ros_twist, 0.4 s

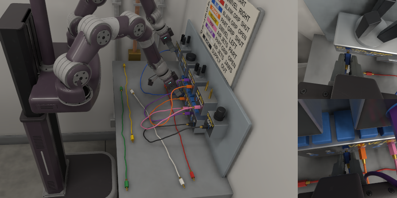R 541 29 63, 61 -10 -78, 1 -99 13, 15. L 542 272 182, 56 -1 -83, -2 -100 0, 15. Base. Camera 175 -955 888, 16 74 -65, 99 -13 9

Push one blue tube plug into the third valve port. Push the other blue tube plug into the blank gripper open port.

right_twist: {linear: {x: -0.015, y: -0.002, z: -0.012}, angular: {x: 0.01, y: 0.07, z: -0.01}}
right_gripper: {position: 0.000}
left_twist: {linear: {x: -0.010, y: -0.002, z: -0.010}, angular: {x: 0.00, y: 0.04, z: 0.00}}
left_gripper: {position: 0.000}
cmd_vel: {linear: {x: 0.000, y: 0.000}, angular: {z: 0.000}}
